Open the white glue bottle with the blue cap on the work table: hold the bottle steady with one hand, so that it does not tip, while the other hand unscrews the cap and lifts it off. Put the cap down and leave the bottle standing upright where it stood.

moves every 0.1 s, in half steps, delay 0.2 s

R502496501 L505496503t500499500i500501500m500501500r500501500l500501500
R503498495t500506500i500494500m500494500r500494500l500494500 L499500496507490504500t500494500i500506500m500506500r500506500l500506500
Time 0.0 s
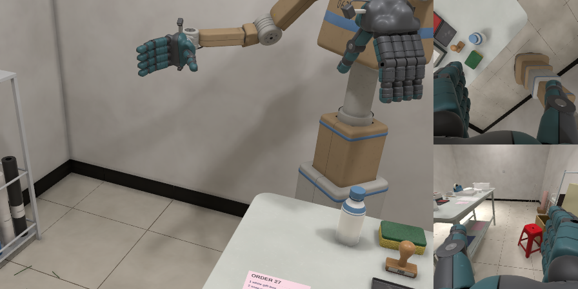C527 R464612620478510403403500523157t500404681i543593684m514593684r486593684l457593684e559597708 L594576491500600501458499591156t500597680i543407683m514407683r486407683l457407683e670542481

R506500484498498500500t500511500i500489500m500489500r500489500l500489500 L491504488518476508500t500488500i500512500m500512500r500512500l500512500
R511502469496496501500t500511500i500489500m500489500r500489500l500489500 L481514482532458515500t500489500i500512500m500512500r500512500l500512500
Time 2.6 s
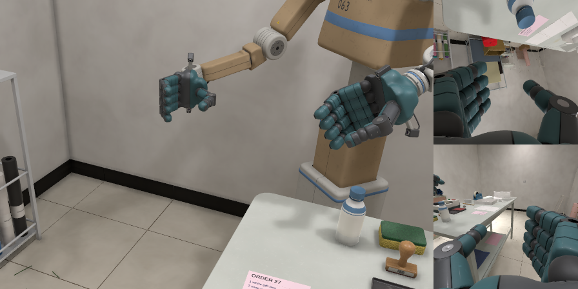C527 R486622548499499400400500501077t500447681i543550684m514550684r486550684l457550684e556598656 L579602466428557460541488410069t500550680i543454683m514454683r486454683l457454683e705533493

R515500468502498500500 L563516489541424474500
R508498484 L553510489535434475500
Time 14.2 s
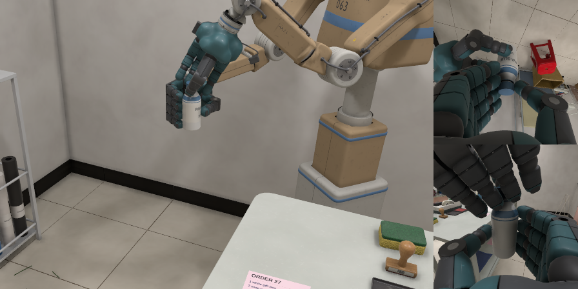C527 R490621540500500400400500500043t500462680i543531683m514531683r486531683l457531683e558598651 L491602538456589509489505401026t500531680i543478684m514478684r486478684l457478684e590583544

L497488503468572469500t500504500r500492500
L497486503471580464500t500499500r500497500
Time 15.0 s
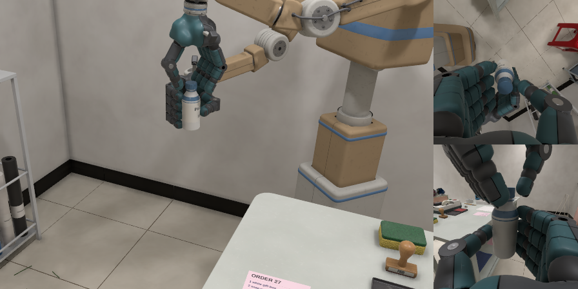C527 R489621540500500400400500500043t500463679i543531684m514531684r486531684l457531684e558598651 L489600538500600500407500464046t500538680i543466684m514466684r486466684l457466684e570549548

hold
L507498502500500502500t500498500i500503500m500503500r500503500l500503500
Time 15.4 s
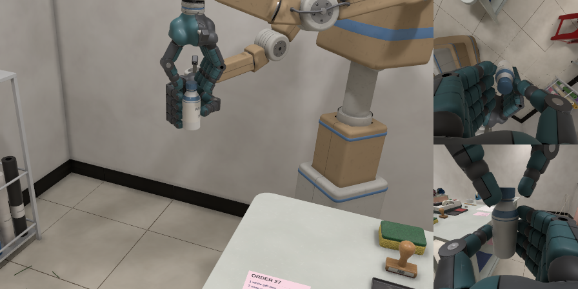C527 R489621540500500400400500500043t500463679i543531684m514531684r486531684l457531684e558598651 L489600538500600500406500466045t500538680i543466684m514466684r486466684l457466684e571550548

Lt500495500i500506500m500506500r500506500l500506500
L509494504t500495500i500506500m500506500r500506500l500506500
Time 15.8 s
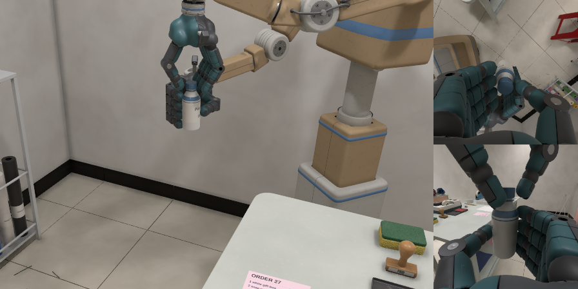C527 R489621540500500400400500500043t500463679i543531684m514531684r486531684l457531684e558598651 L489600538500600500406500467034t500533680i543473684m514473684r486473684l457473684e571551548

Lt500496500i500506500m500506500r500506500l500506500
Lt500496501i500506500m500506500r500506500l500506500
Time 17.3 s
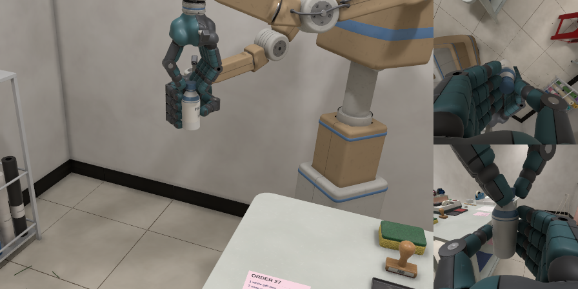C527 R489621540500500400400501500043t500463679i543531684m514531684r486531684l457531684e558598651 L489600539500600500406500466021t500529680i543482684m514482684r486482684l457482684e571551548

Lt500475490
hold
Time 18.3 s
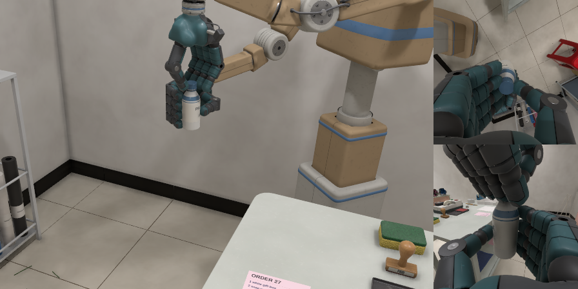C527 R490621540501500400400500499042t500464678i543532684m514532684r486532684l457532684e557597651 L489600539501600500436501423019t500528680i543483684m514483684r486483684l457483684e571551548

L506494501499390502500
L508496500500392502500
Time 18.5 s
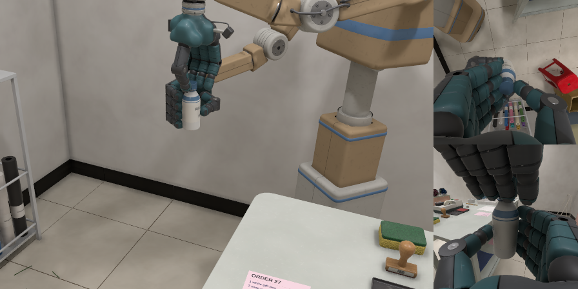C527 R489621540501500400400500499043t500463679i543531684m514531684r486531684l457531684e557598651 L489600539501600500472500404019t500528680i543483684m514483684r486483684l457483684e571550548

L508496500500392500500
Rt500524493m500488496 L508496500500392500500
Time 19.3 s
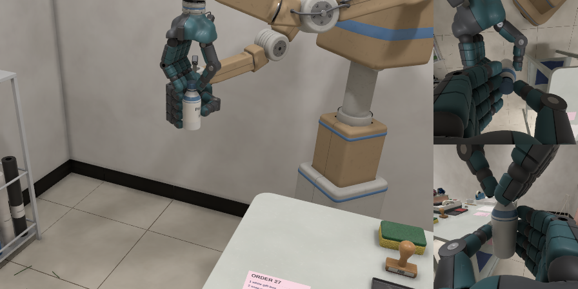C527 R490621540500500400400500500043t500462680i543530683m514530683r486530683l457530683e558598651 L489600539500600500598500479019t500528680i543483684m514483684r486483684l457483684e571551548

L507494502500394500500
L509494502500394500500
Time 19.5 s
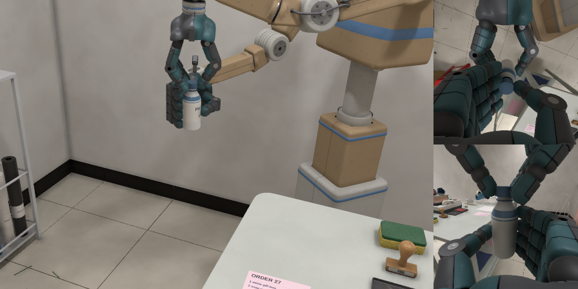C527 R490621540500500400400500500043t500462680i543530683m514530683r486530683l457530683e558598651 L489600539500600500598500520019t500528680i543483684m514483684r486483684l457483684e571550548

R506494501 L509494502500394500500
L507496502500394500500
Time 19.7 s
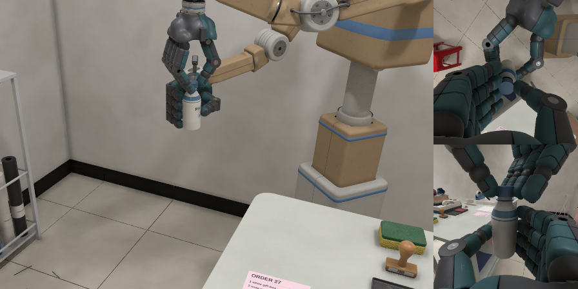C527 R489621541500500400400500500043t500462680i543530683m514530683r486530683l457530683e558598651 L489599539500600500582500557019t500528680i543483684m514483684r486483684l457483684e571550548

L507496504500394500500
R504494501500500500500 L507494504500396500500
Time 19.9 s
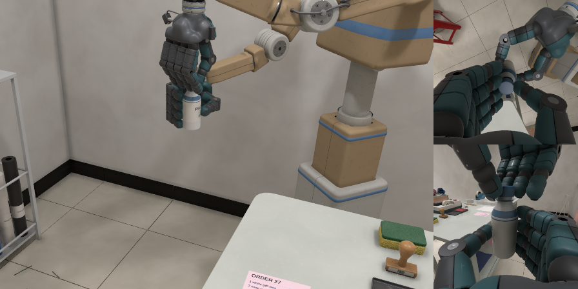C527 R490621541500500400400500500043t500462680i543530683m514530683r486530683l457530683e558598651 L489599538501600500552500585019t500528680i543483684m514483684r486483684l457483684e571550548

L507494502500394500500
L507494502498394500500
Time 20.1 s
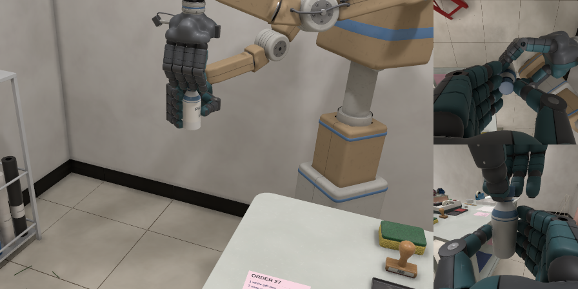C527 R490621541500500400400500500043t500462680i543530683m514530683r486530683l457530683e558598651 L489599539501600500514500599019t500528680i543483684m514483684r486483684l457483684e571550548

L507496502498394500500
L507496502500392502500
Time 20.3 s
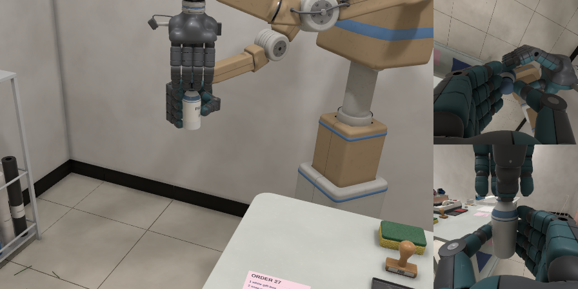C527 R489621541500500400400500500043t500462680i543530683m514530683r486530683l457530683e558598651 L489599538501600500474500597019t500528680i543483684m514483684r486483684l457483684e571550548

L507494502500392502500
L506496501500394500500
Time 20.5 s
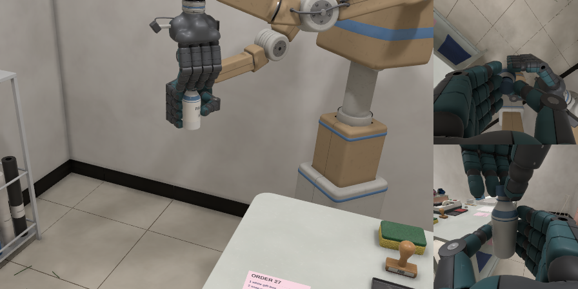C527 R489621541500500400400500500043t500462680i543530683m514530683r486530683l457530683e558598651 L489599539501600499438501578019t500528680i543483684m514483684r486483684l457483684e571551548

L504494501500402500500
L504490501500440500500
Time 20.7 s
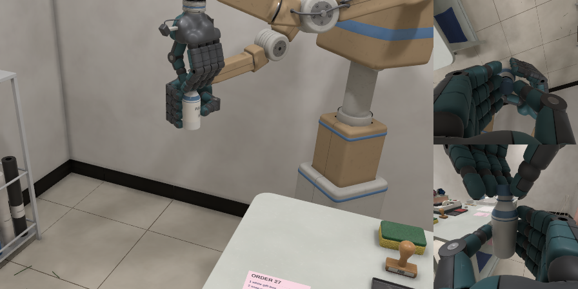C527 R489621541500500400400500500043t500462680i543530683m514530683r486530683l457530683e558598651 L489599539500600500412500547019t500528680i543483684m514483684r486483684l457483684e571551548

L507486502
L509488502
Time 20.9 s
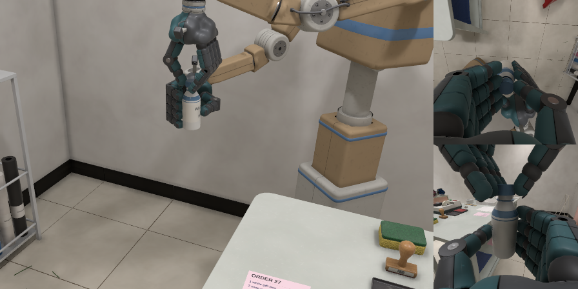C527 R489621541500500400400501500043t500462680i543530683m514530683r486530683l457530683e558598651 L489599539500600500401500515019t500528680i543483684m514483684r486483684l457483684e570550548

hold
R506494501 Lt500481493i500510496m500511496r500511496l500510496
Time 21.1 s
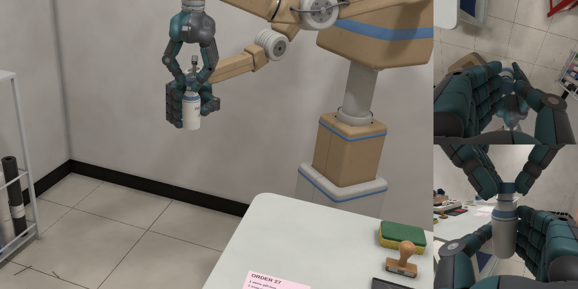C527 R489621541500500400400501500043t500462680i543530683m514530683r486530683l457530683e558598651 L489598539500600500401501511019t500528680i543483684m514483684r486483684l457483684e570549548

Lt500484495i500509497m500510497r500510497l500509497
L506494501500500502500
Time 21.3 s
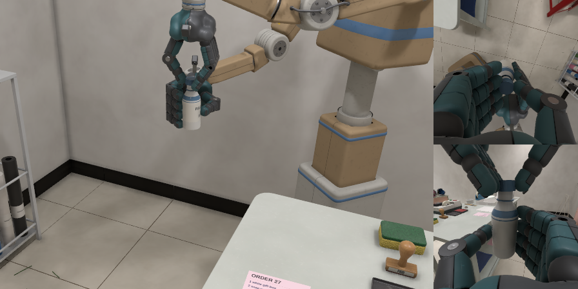C527 R489621541500500400400500500043t500462680i543530683m514530683r486530683l457530683e558598651 L489597539500600500401501512019t500528680i543483684m514483684r486483684l457483684e570549548

L513480493499502506500
L521466485498504511500t500482494m500511496r500511496
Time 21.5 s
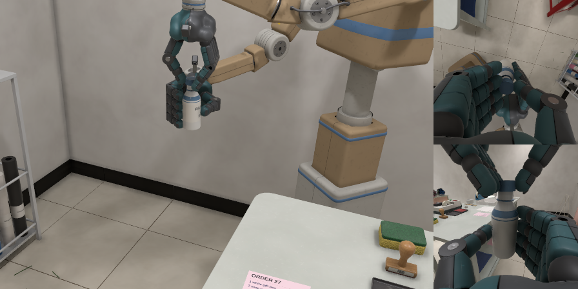C527 R489621541500500400400500500043t500462680i543530683m514530683r486530683l457530683e558598651 L489597539500600500401500512020t500528680i543482684m514482684r486482684l457482684e571550548

R506494501 L527474477496504519500
L531492474494500526500t500479493i500511496l500510496
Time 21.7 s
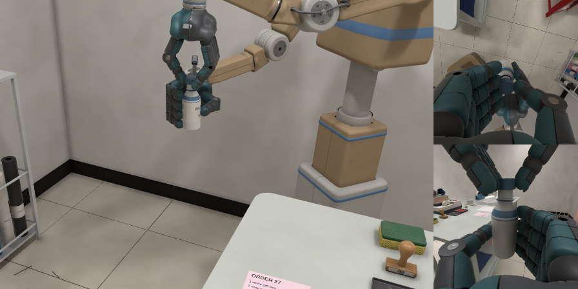C527 R489621541500500400400500500043t500462680i543530683m514530683r486530683l457530683e558598651 L490595537497600499401497513020t500528680i543483684m514483684r486483684l457483684e573554546

L533504474492498529500t500477492m500513495r500513495l500512496
L529504477491500529500t500476491i500512496
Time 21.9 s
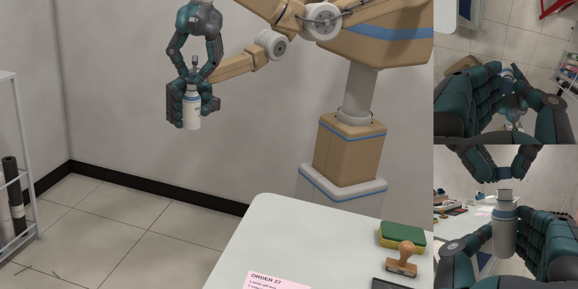C527 R490621540500500400400500500043t500462680i543530683m514530683r486530683l457530683e558598651 L493593534486599497402486514019t500528680i543483684m514483684r486483684l457483684e577564545

L527502477491500529500
L529502475492498529500
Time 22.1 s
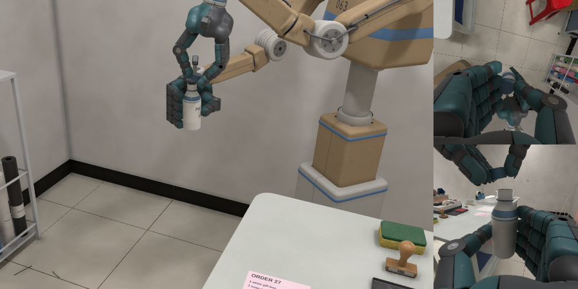C527 R490621540500500400400500500043t500462680i543530683m514530683r486530683l457530683e558598651 L496593532477597495403478514019t500528680i543483684m514483684r486483684l457483684e583574544

L545512454488500528500
L565524429483504523500
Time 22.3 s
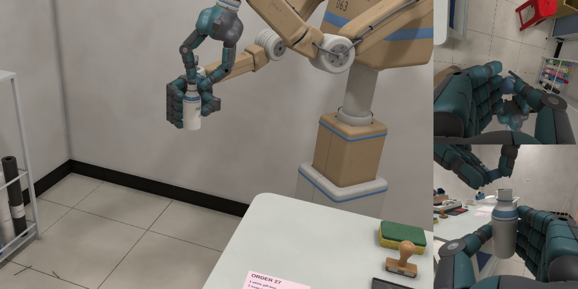C527 R490621540500500400400500500043t500462680i543530683m514530683r486530683l457530683e558598651 L498593529466594491407467514019t500528680i543483684m514483684r486483684l457483684e589582544

L576536414482506512500
L576544412484510500500t500478492i500511496m500512495r500512495l500511496
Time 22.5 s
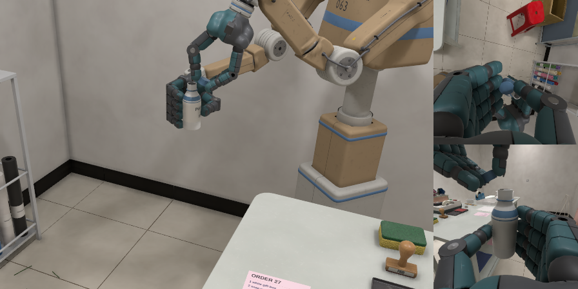C527 R490621540500500400400500500043t500462680i543530683m514530683r486530683l457530683e558598651 L503595523456589487410459517019t500528680i543483684m514483684r486483684l457483684e598590542

L569550418482512494500
L565556421482514492500
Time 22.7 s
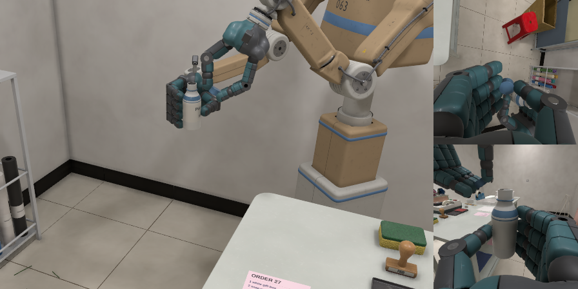C527 R490621540500500400400500500043t500462680i543530683m514530683r486530683l457530683e558598651 L512599513453586482413457522019t500528680i543483684m514483684r486483684l457483684e608595536

L566560424481514490500t500476491m500513495r500513495
L566558424481514488500
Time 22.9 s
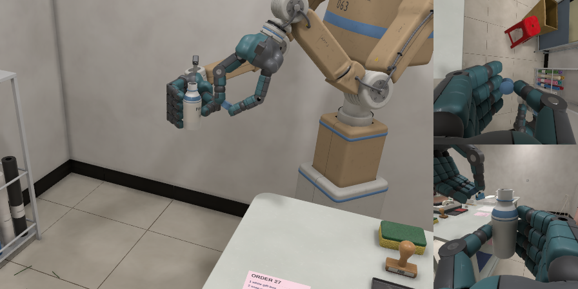C527 R490621540500500400400500500043t500462680i543530683m514530683r486530683l457530683e558598651 L519606504454586479413461530019t500528680i543483684m514483684r486483684l457483684e617598531

L564558425483514488500
L564558425483514490500
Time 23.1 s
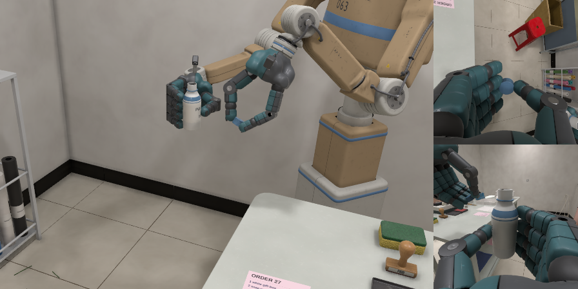C527 R490621540500500400400500500043t500462680i543530683m514530683r486530683l457530683e558598651 L527613495456586475413467537019t500528680i543483684m514483684r486483684l457483684e626600526

L564560425488512484500
L564558423496510476500
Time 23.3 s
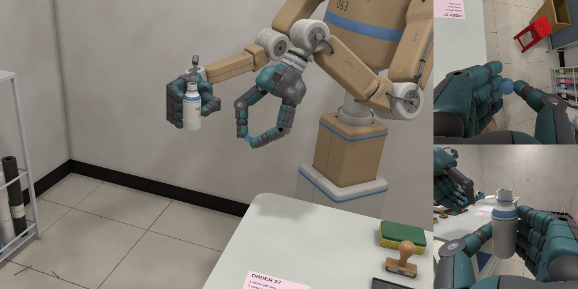C527 R490621540500500400400500500043t500462680i543530683m514530683r486530683l457530683e558598651 L534620486459587472414474544019t500528680i543483684m514483684r486483684l457483684e635601522

L553550430513504468500
L543544440528496462500
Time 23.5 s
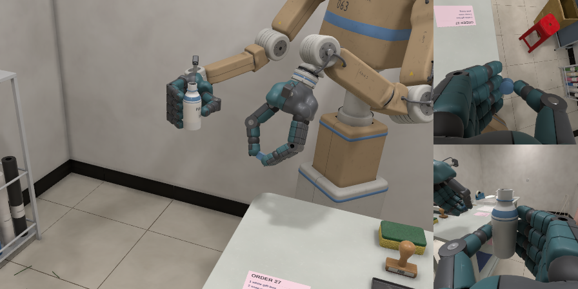C527 R490621540500500400400500500043t500462680i543530683m514530683r486530683l457530683e558598651 L541627478464588471415481549019t500528680i543483684m514483684r486483684l457483684e640599517

L536540446533490459500
L534548453531486466500
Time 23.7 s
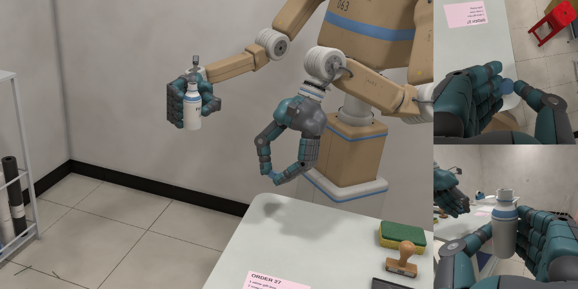C527 R490621540500500400400500500043t500462680i543530683m514530683r486530683l457530683e558598651 L547633470475594478413489549019t500528680i543483684m514483684r486483684l457483684e636593511

R503494505 L530560462525484474500
L525562475515486484500
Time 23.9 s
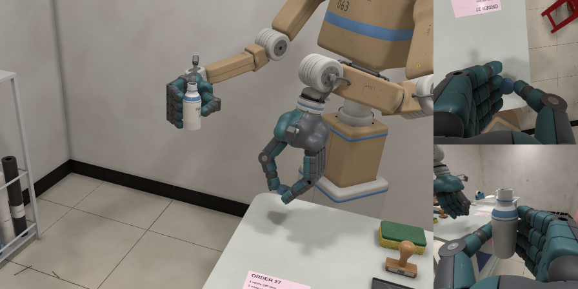C527 R490621540500500400400500500043t500462680i543530683m514530683r486530683l457530683e558598651 L551639464490599491410495544019t500528680i543483684m514483684r486483684l457483684e629586507

L517554492503492495500
L510542500496494501500
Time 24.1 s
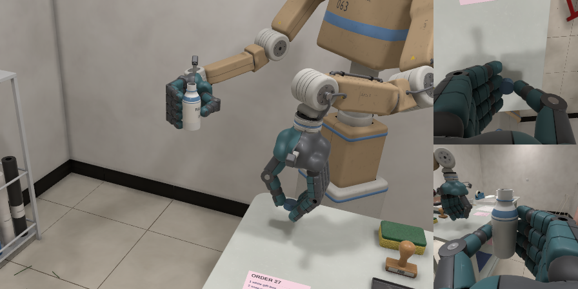C527 R489621540500500400400500500043t500462680i543530683m514530683r486530683l457530683e558598651 L554647460500600500408500538019t500528680i543483684m514483684r486483684l457483684e624583506

L505530503
L503516503498498500500
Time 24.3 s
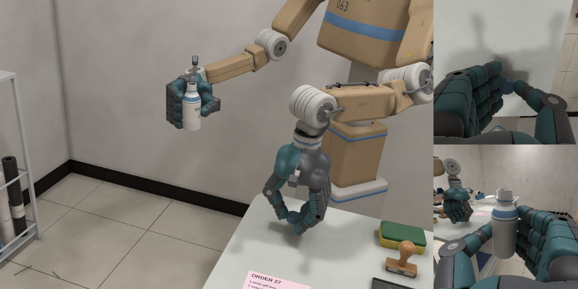C527 R490621540500500400400500500043t500462680i543530683m514530683r486530683l457530683e558598651 L556653459501600501407500536019t500528680i543483684m514483684r486483684l457483684e624584507

Lt500480493i500510496m500511495r500512495l500510496
Lt500482495i500509497m500510496r500511496l500509497
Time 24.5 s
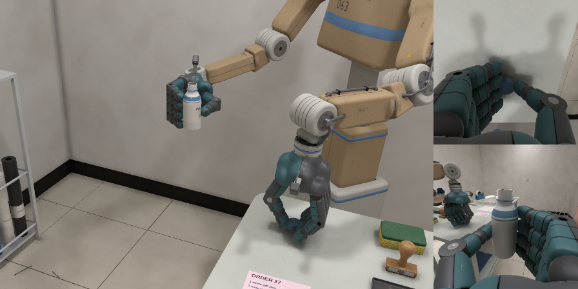C527 R490621540500500400400500500043t500462680i543530683m514530683r486530683l457530683e558598651 L556656459500600500406500535019t500528680i543483684m514483684r486483684l457483684e624584507

Lt500484495r500510496
Lt500487496i500507498m500508497r500508497l500507498
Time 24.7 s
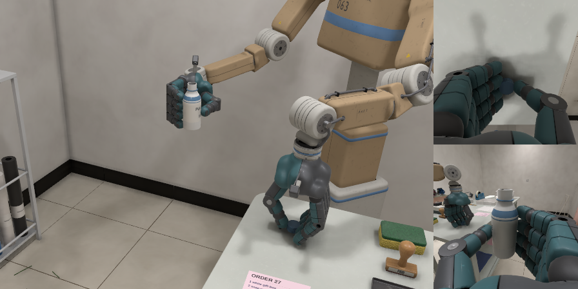C527 R490621540500500400400500500043t500462680i543530683m514530683r486530683l457530683e558598651 L556656459500600500406500535019t500528680i543483684m514483684r486483684l457483684e624584507

L501498504t500495499i500503499m500503499r500503499l500503499
L501500504t500500499i500499500m500499500r500499500l500499500
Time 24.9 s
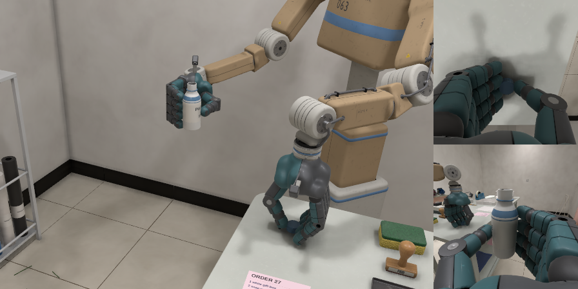C527 R490621540500500400400500500043t500462680i543530683m514530683r486530683l457530683e558598651 L556656459500600500406500535020t500529680i543483684m514483684r486483684l457483684e624584507

Lt500501500
L503500503t500501500i500498500m500498500r500498500l500498500
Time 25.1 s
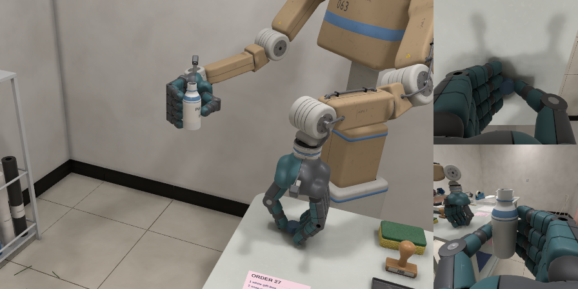C527 R490621540500500400400500500043t500462680i543530683m514530683r486530683l457530683e558598651 L556656459500600500406500535021t500530680i543483684m514483684r486483684l457483684e624584507

Lt500501500i500497500m500497500r500497500l500497500
Lt500504500i500493500m500493500r500493500l500493500
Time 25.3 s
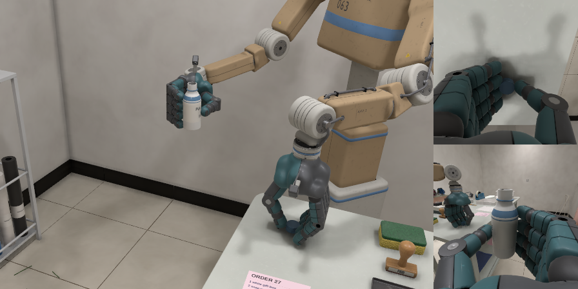C527 R490621540500500400400500500043t500462680i543530683m514530683r486530683l457530683e558598651 L555656459500600500406500535023t500531680i543482684m514482684r486482684l457482684e623584507

L505498503t500512500i500488499m500488499r500488499l500488499
L505494503t500520500i500478499m500478499r500478499l500478499
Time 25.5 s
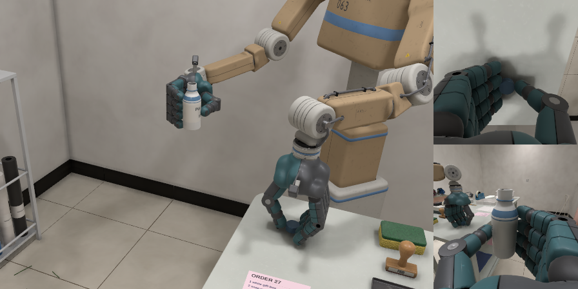C527 R490621540500500400400500500043t500462680i543530683m514530683r486530683l457530683e558598651 L555656459500600500406500535025t500531680i543480684m514480684r486480684l457480684e624584507

L503474505500504502500t500528499i500476499m500477499r500477499l500477499
L501448506500508502500t500527499i500479500m500479500r500479500l500479500
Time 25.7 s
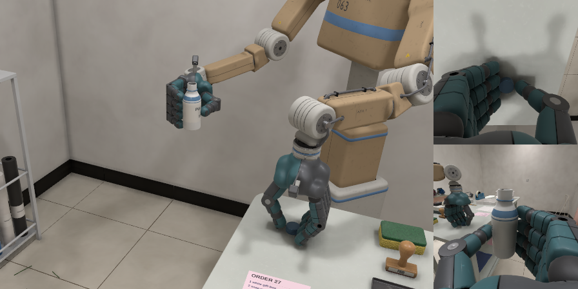C527 R490621540500500400400500500043t500462680i543530683m514530683r486530683l457530683e558598651 L556656459500600500406500535044t500539680i543469683m514469683r486469683l457469683e624584507

Rt500524494i500486495 L497418513499518504500t500516499i500486500m500486500r500486500l500486500
L490398527499530506500t500505500
